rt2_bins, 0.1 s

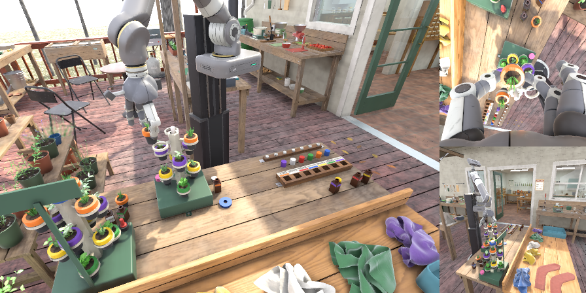R 298 -523 1159, 0 -1 -100, -100 4 0, 45, tips 0 -36 176, 30 94 176, 0 32 178, -30 94 176. Base. Camera 965 -741 1520, -66 51 -55, 62 78 -2

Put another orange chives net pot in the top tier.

0 128 132 123 128 128 128 204 128 128 128 128 128 128 128 128 128 128 128 128 128 128 128
